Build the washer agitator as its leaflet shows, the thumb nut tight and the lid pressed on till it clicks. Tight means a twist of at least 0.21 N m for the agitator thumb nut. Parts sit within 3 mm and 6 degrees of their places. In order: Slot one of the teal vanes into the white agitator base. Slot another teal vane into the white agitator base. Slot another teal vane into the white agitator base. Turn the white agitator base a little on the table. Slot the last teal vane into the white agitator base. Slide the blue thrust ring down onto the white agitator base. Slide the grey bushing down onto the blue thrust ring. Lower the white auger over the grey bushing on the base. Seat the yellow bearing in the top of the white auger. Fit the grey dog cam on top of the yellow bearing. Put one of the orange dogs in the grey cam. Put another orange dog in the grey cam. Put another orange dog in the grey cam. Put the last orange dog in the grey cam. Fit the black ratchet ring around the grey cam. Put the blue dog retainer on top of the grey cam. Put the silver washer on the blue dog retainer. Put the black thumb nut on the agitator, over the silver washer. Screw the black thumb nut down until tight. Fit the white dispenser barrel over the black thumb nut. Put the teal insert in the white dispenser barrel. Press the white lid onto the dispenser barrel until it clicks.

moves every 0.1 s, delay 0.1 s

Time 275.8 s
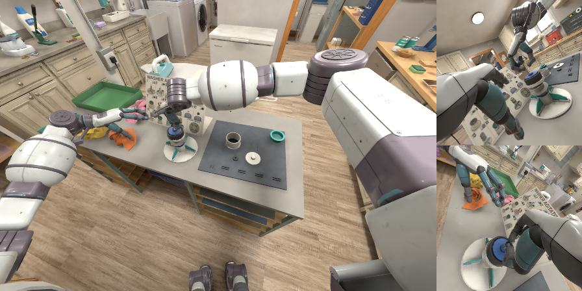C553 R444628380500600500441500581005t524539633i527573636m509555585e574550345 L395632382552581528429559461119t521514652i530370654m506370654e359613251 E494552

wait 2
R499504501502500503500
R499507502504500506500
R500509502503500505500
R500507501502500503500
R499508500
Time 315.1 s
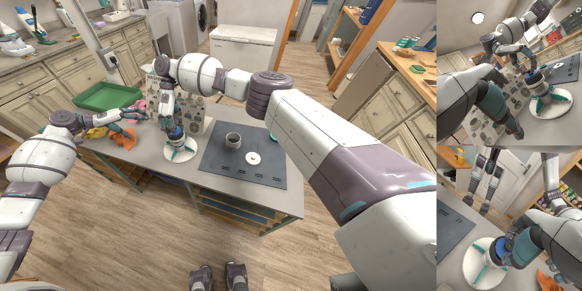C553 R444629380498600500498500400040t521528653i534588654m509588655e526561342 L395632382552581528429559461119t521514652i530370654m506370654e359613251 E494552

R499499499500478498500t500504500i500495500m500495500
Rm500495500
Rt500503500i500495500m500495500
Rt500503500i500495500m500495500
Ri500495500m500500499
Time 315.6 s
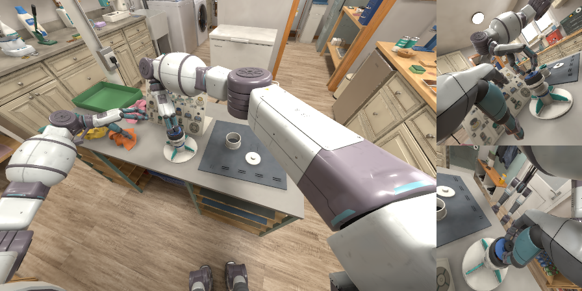C553 R443628379499600499527500404030t521532653i534582655m509582655e519559341 L395632382552581528429559461119t521514652i530370654m506370654e359613251 E494552

Rt500503500i500495500m500500499
Rt500503500i500495500
Rt500503500i499500500
R500500500500507500500t500499500i500498499
R500501500501527500500t501510498i499493498m500495499
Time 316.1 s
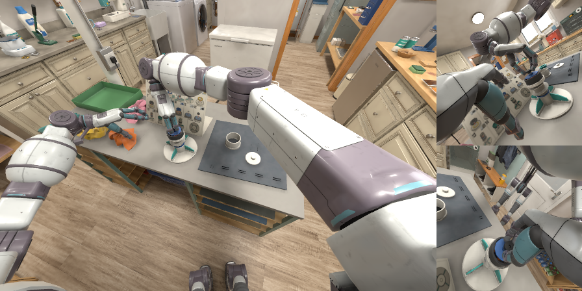C553 R443628379500600500526500403024t521535653i534578655m509582654e520559341 L395632382552581528429559461119t521514652i530370654m506370654e359613251 E494552

R501502499501545500500t502521494i498487496m500490496e547511509
R502502499500553501500t503528491i497484495m500487495
R501502499499554501500e567512507
R500501499499555502500t504527491i497485495m499488496
R500501499500553502500e568507500
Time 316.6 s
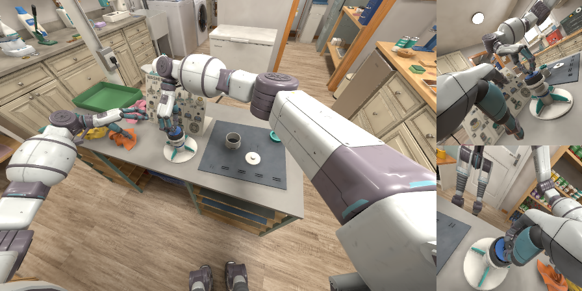C553 R443629379502600501446502416020t520537653i534576654m509580653e549564345 L395633381552581528429559461119t521514652i530370654m506370654e358613250 E494552

R500501499500549502500
R499501499500545502500e550488498
R499501499500540503500e540480499
R499501499500535502500
R499501499500532502500
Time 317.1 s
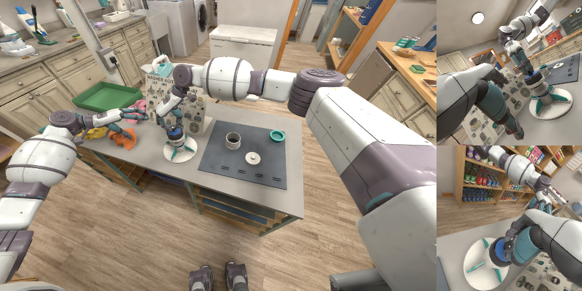C553 R443629379501600500402501482020t521537653i534576654m508579654e572558344 L395632382552581528429559461119t521514652i530370654m506370654e359613251 E494552

R498501499500531501500
R498501499500530501500e511486500
R498501499501530501500e509505498
R499501499501530500500e507527495
R498501500501534500500e501546492
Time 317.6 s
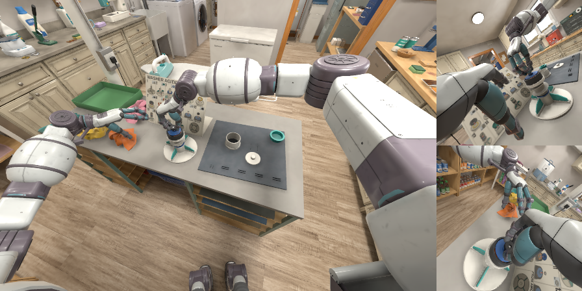C553 R443629378500600499407500538019t520537653i533575654m508579654e577557343 L395633382552581528429559461119t521514652i530370654m506370654e359613251 E494552

R498501501501540500500e493558489
R499501501501545500500
R498501501501550499500
R498501502501547499500t503518495i499490497m500493497
R499500501502527499500t501504499i500498499m500498499
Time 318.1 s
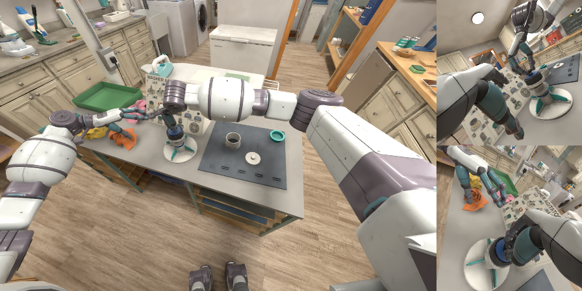C553 R442629379499600499461501592019t520537653i534575654m508579654e568577340 L395632382552581528429559461119t521514652i530370654m506370654e359613251 E494552

R500499501t500499500i500501500m500501500
R501499502501499499500
R502499502500498499500i499501500m500501500
R502498501500497499500t501500500i499501500m500501500
R502498501500492499500t500498500i500504500m500504500
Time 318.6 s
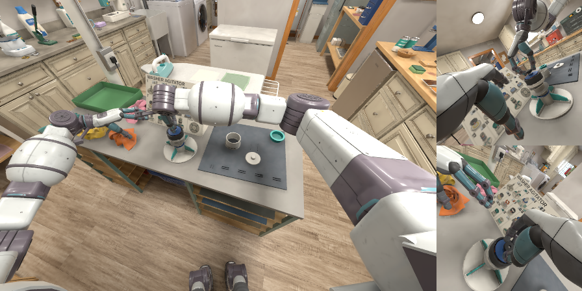C553 R442629379500600500473500596024t520534653i534577655m508580654e566577340 L395633382552581528429559461119t521514652i530370654m506370654e359613251 E494552

R502499501500476500500t501494499i500511499m500507500
R501500501500462500500t501492499i500513499m501508500e528488500
R502500500500457500500t501495500i500508500m501504500e527479502
R501500500500459501500t501498501i500502501e520477503
R500500500499461501500t500501501
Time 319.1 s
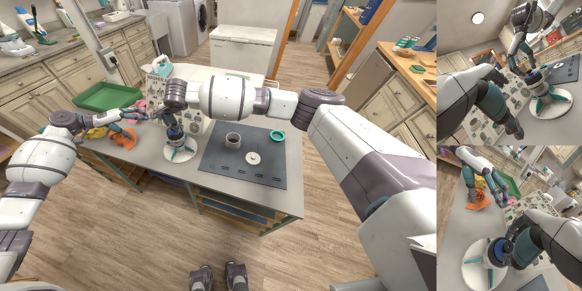C553 R442628379501600501427501568042t521527653i534590654m509588654e576569341 L395632381552581528429559461119t521514652i530370654m506370654e358613251 E494552

R500500500499464501500
R500499501499465501500t500501500i500499500
R500499501499466501500
R500500501499465501500
R500501500499465500500
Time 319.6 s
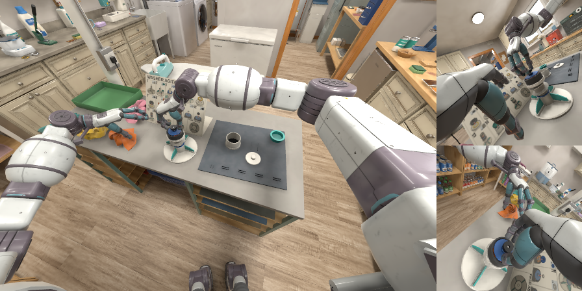C553 R443628379500600501401500511040t521528653i534588655m509588654e575568342 L395632382552581528429559461119t521514652i530370654m506370654e359613251 E494552

R500501500499463500500e474502503
R500501500499460499500
R499499500499456499500
R498502499499452499500e445499504
R498501500499448499500
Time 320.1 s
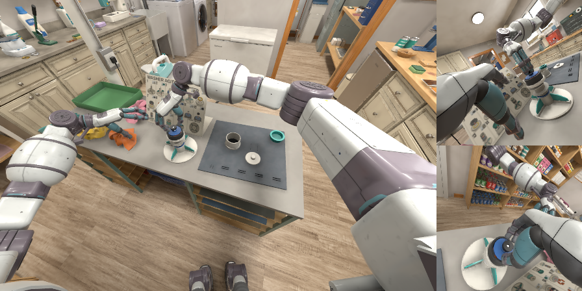C553 R443629379500600501419500442040t521528653i534588655m509588654e556570344 L395633382552581528429559461119t521514652i530370654m506370654e359614251 E494552

R498499500500446499500
R498500499500445499500e429483497
R499500498500445498500e431472495
R499499499500445498500t500501500i500499500e437471492
R499499499500461498500t500504500i500495500m500497501
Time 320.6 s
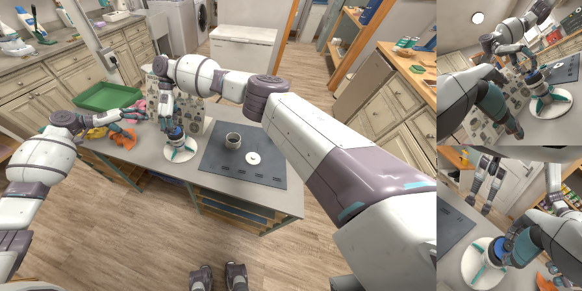C553 R443629379498600500493500400040t521528653i534588655m509588654e530563343 L395633382552581528429559461119t521514652i530370654m506370654e359613251 E494552

Rt500505500i500494500m500496501
R501500500501497498500t500505500i500494500m500495500
Rt500505500i500494500m500494500
Rt500504500i500494500m500494500
Rt500504500i500497500m500495500
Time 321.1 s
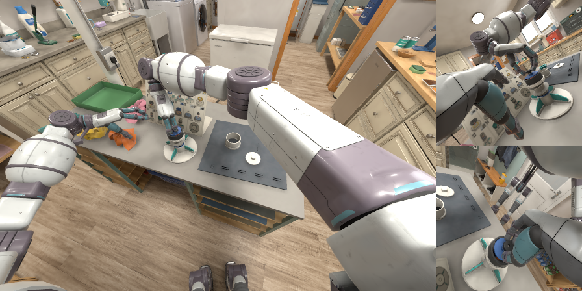C553 R442628379499600500527500404026t521534653i534581655m509581655e519558341 L395632382552581528429559461119t521514652i530370654m506370654e359613250 E494552

R499500500t500499500i500500499m500494500
Rt500502499i499497499m500498499
R500500500500506500500t501513496i499491497m500494497
R500501501500526500500t502525493i498485496m500490495
R500502501500545500500t502525493e545511509
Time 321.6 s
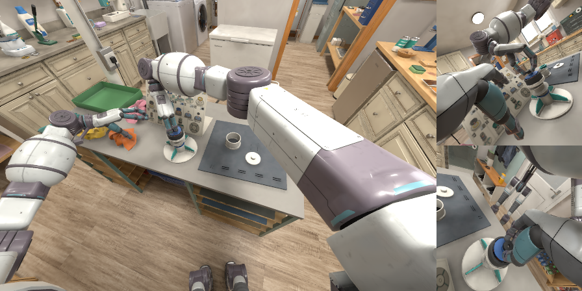C553 R443629379500600500519500402022t521536653i534579655m509577654e523560342 L395632382552581528429559461119t521514652i530370654m506370654e359613251 E494552

R501502500500553501500t502522493
R501502500500555501500t503524492i497485496m499490496e568512507
R501502500499555502500t503527491i497484495m499489495
R501502500499553502500t504528491m499488495e569506500
R501502499500549502500
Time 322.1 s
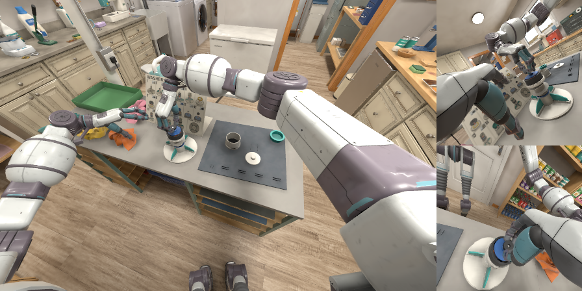C553 R442629379502600500431502428020t521537653i535578655m509576654e555564345 L395632382552581528429559461119t521514652i530370654m506370654e359613251 E494552

R500501499500545502500e552487499
R500501499500540503500
R499501499500535502500e530478499
R499501499500532502500
R499501499501531501500
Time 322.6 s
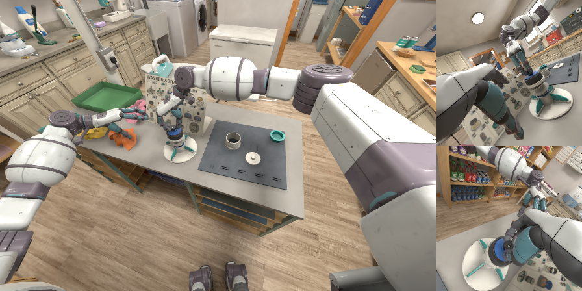C553 R443629379501600500400501494020t521537653i535578655m509576654e573554344 L395632381552581528429559461119t521514652i530370654m506370654e359613251 E494552

R499501498501530501500e511485499
R499501498500529501500e509504498
R499502499500529501500e507524496
R499502499501532500500e503543494
R499501500501538500500t506528490m500489496e496557490
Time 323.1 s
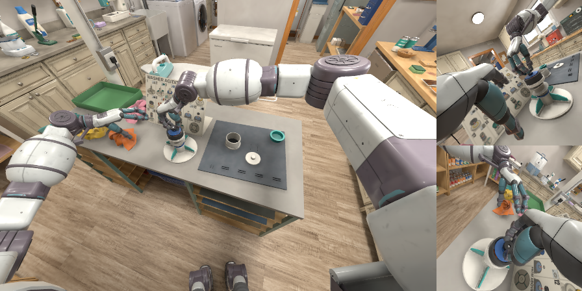C553 R443629379500600499412501547020t520537653i535578655m509576654e577559343 L395633382552581528429559461119t521514652i530370654m506370654e359613251 E494552

R499501500501543500500e486550492
R499501500501547499500
R498501500501548499500t504523493i497487496m499491496
R498501500501532499500t501509498i499495499m500497499
R499500500t499500500i500501500m500501500
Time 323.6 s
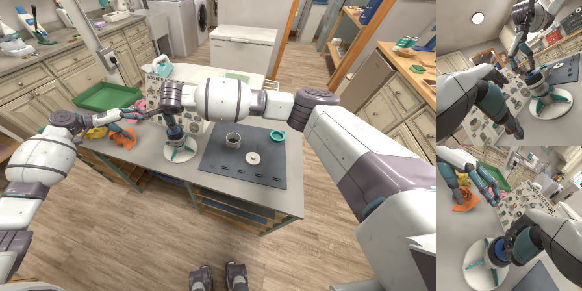C553 R443629379499600499470501596020t521537653i534578655m509576654e567576341 L395632382552581528429559461119t521514652i530370654m506370654e359613251 E494552

hold
R500499500501498499500t501500500i500501500m500501500
R499499500501497499500i500501500m500501500
R499499500500495499500t501498500i500503500m500503500e503494501
R500499500500481500500t501495499i500507499m500508499
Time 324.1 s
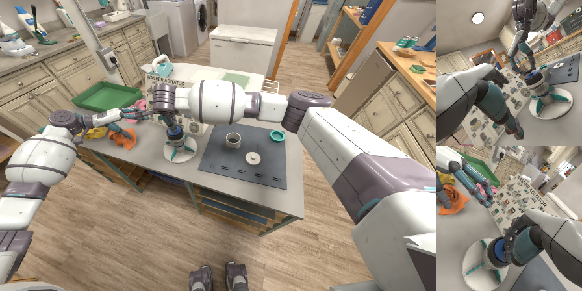C553 R442629379500600500472500596025t520534653i535580655m509579654e567575341 L395632381552581528429559461119t521514652i530370654m506370654e359613250 E494552

R501499501500465500500t501491499i499508499m500511499e527488499
R502500501500458500500t501494500i499506500m500509500e528484500
R501499501500460501500t500498501m500504501e522478502
R500500500499462501500m500500501e514478502
R499500499499465501500t500501500e507471504
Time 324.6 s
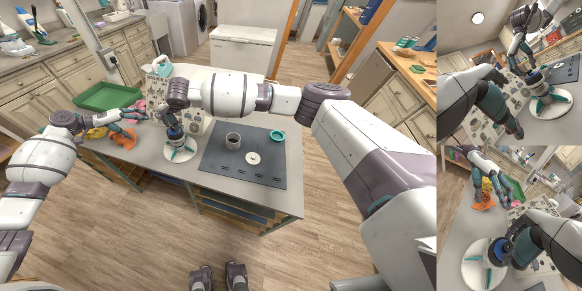C553 R442629379501600501421500562042t521527653i534588655m509590654e577566342 L395632381552581528429559461119t521514652i530370654m506370654e359613251 E494552

R499500500499468501500m500499500e500465506
R500500501499469501500e496475505
R501499501498469501500
R501500501498469501500e489508501
R500501500499468500500
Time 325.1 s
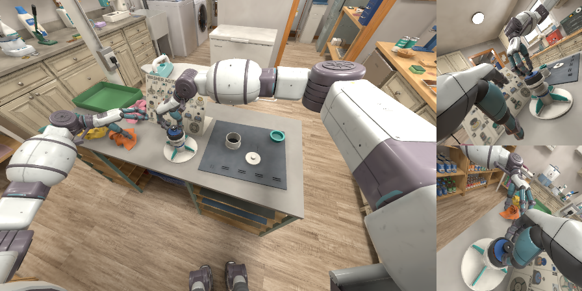C553 R443629379500600501400500508041t521527653i534588655m509589655e575558344 L395633382552581528429559461119t521514652i530370654m506370654e359613251 E494552

R499499501500467500500e478513502
R499501500499463500500
R499501500499459499500
R499500500499454499500e449505502
R499500500500450499500
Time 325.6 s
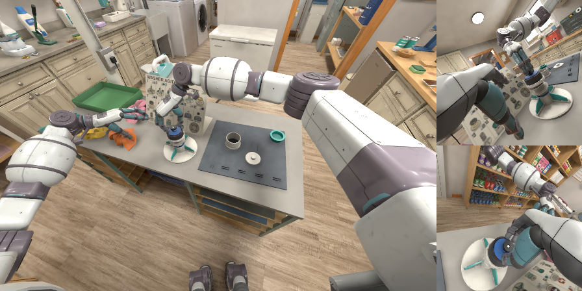C553 R443629379499600501417500444041t521527653i534588655m509589655e558564344 L395632382552581528429559461119t521514652i530370654m506370654e359613251 E494552

R498500500500446499500e431493499
R498501498500445498500
R498500499500445498500e429486492
R499500499500445498500
R499499499500457497500t500503500i500496500m500496500
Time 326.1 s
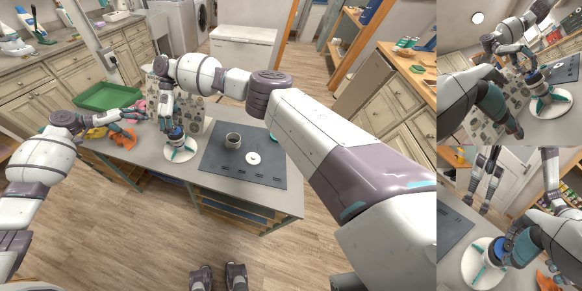C553 R443629379498600500499500400041t521527653i534588655m509589655e525560342 L395633382552581528429559461119t521514652i530370654m506370654e359613251 E494552

R499500499500479497500t500505500i500495500m500495500
Ri500495500m500495500
R502500500501500499500t500504500i500495500m500495500
Rt500504500i500495500m500495500
Rt500504500i500495500m500495500
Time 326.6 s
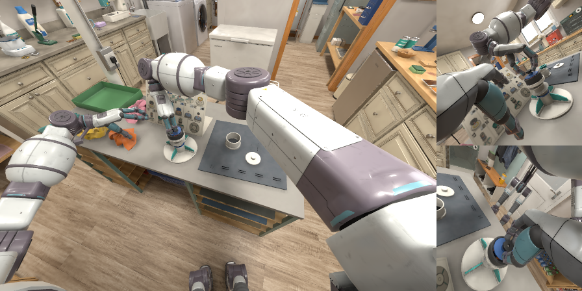C553 R442629379499600500527500404029t521533653i534582655m509582655e519559341 L395632382552581528429559461119t521514652i530370654m506370654e359613250 E494552

Rt500504500i500499500m500495500
R499500500t500499500m500495500
R499501501500512500500t500504499i499496499m500498499
R500502501500533500500t501515496i498490497m500494497e529506507
R502502501500548500500t502523493i498487496m500491495
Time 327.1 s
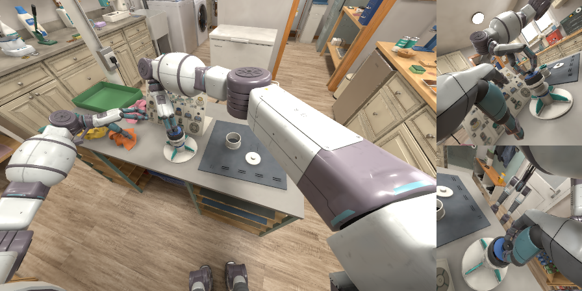C553 R442629379500600501515501401023t521535653i534580655m509577655e524560342 L395632382552581528429559461119t521514652i530370654m506370654e359613251 E494552

R503502501500554501500t503524493i498486496m499490496e564512509
R502502501499555502500t504526491i498485495m499489495
R502501501499555502500t505527491m499488495e572508503
R502501500499553502500i498484495
R502500499500548502500e560496499
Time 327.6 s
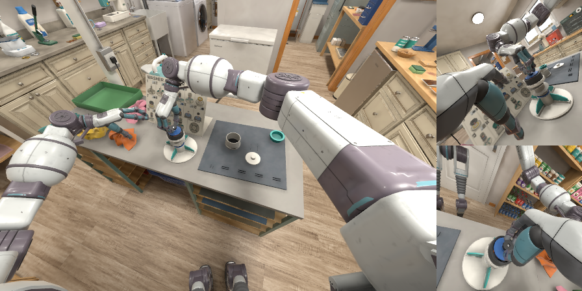C553 R442629380502600501427502432019t520538652i534579654m508576653e556563345 L395633382552581528429559461119t521514652i530370654m506370654e359614251 E494552

R502500499500544502500e550484499
R501500498500539502500
R501500498500534502500e528478499
R500500498500531502500
R500501498500530502500
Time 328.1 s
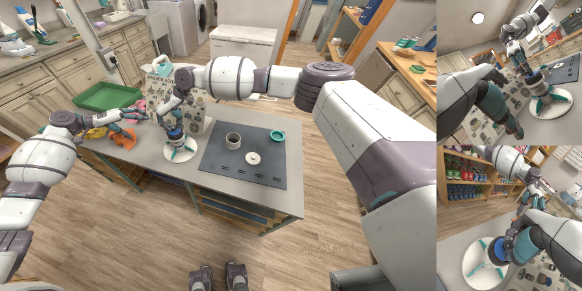C553 R443629380501600500400501498019t519538653i535578654m508576654e573553344 L395632382552581528429559461119t521514652i530370654m506370654e359613251 E494552

R500501498500530501500t507527491m500489495e511487499
R500501498500529500500e509506498
R500501498501529500500e508526496
R500501498501533501500e505545493
R499500498501539501500e497561489
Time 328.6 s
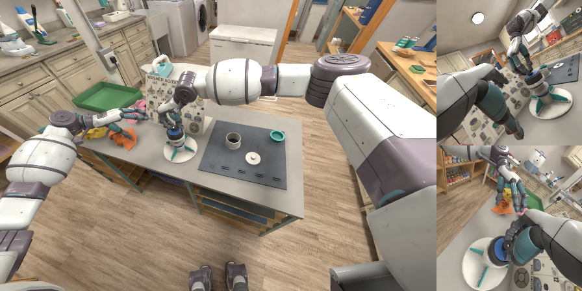C553 R443629379501600499413501549019t520537653i535578655m509576654e578559343 L395633381552581528429559461119t521514652i530370654m506370654e359613250 E494552

R500500499501544500500e485564488
R499501499501548500500
R498500499501546499500t505519494i497489497m499492497
R498499499501528499500t501506498i499497499m500498499
Rt499500500i500501500m500501500
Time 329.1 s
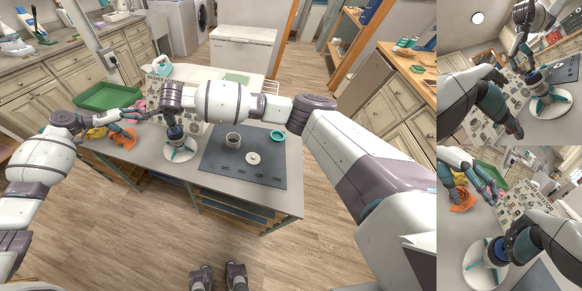C553 R443629379499600499472501596020t521537653i534579655m509576654e567579340 L395632382552581528429559461119t521514652i530370654m506370654e359613251 E494552

R499499500501500499500
R499498500501497499500t501500500i501501500m500501500
Ri500501500m500501500
R499499500500493500500t501498500i500503500m500504500
R499499500500477500500t501494500i500507500m500509500
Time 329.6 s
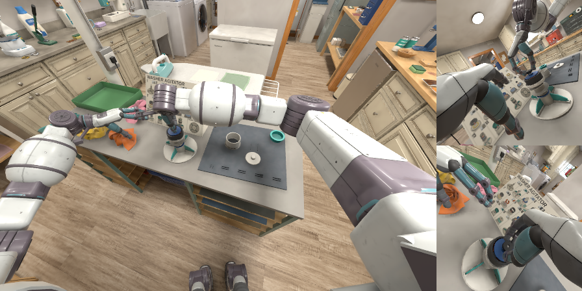C553 R443629379500600500471500596025t520534653i535580655m509578654e567578340 L395632382552581528429559461119t521514652i530370654m506370654e359613251 E494552

R501499501500463500500t502492500i499507500m500512500e527487500
R502500501500458500500t501494500m500507501e527479501
R501499501500459501500t501498500e521476503
R500500500499461501500t500501500
R500501500499464501500
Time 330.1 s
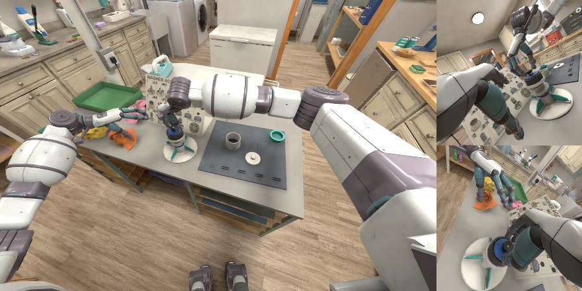C553 R443629379501600501419500558041t521527653i534588655m509589655e577569341 L395632382552581528429559461119t521514652i530370654m506370654e359613251 E494552

R500499501499465501500
R500499501498466501500
R500500500498466501500
R500501500499465500500
R500501500499464500500e475504503
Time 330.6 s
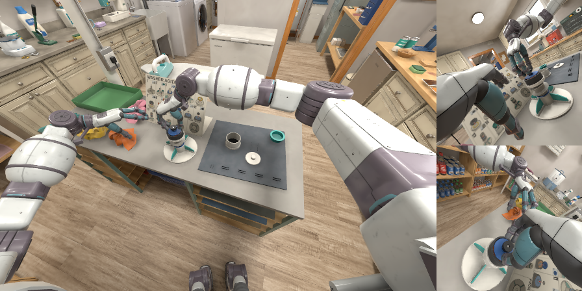C553 R443629379500600501400500499040t521528653i534588655m509589655e573570341 L395632381552581528429559461119t521514652i530370654m506370654e359613251 E494552

R499500500499462500500e468498505
R499500500499460500500
R499501500499456499500
R499501500500450499500e440493503
R499499500500446499500
